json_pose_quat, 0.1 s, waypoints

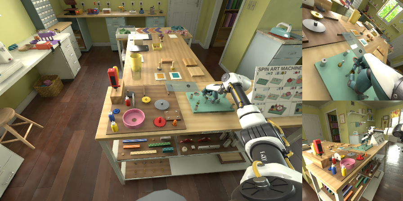R 501 -604 53, 6 4 -100, 99 14 7, 3, tips 18 33 106, 19 58 108, 7 44 65, -10 42 57, -22 41 52. Base. Head -23 42. Camera 75 -39 617, 67 -28 -69, -39 -92 0
{"arm": {"position": [0.501, -0.604, 0.053], "rotation": [0.008, 0.656, 0.754, 0.037], "gripper": 0.003, "thumb": [0.018, 0.033, 0.106], "index": [0.019, 0.058, 0.108], "middle": [0.007, 0.044, 0.065], "ring": [-0.010, 0.042, 0.057], "little": [-0.022, 0.041, 0.052]}, "base": [0.000, 0.000, 0.000], "head": [-0.399, 0.740]}

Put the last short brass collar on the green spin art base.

{"arm": {"position": [0.501, -0.604, 0.050], "rotation": [0.009, 0.656, 0.754, 0.036], "gripper": 0.000, "thumb": [0.018, 0.034, 0.105], "index": [0.019, 0.053, 0.106], "ring": [-0.011, 0.042, 0.057], "little": [-0.021, 0.041, 0.052]}, "head": [-0.395, 0.735]}
